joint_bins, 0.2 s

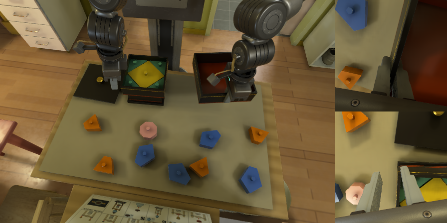R joints 128 6 -124 100 -64 30 74, 516 -124 180, 4 -15 -99, -97 -24 0, 30. L joints 122 31 -121 101 -72 24 -105, 535 265 158, 0 0 -100, -99 -14 0, 5. Torso joints 641. Base. Camera 884 85 696, -46 -3 -89, -8 100 1

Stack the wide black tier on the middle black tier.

117 141 117 112 134 125 102 69 131 111 137 127 128 135 140 0 128 128 128 128
